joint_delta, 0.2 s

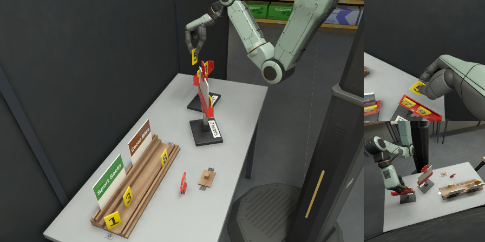R joints 0 11 126 23 -100 -10, 556 104 318, -2 16 -99, 91 41 5, 0, tips 20 44 148, 31 62 150, 9 62 150, -14 51 67. Torso joints 734. Base. Camera -335 878 843, 63 -48 -62, -64 -77 -6

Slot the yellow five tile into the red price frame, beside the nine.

R581521474561482458500t502522492i497489496m499489495r500500500 B500500500
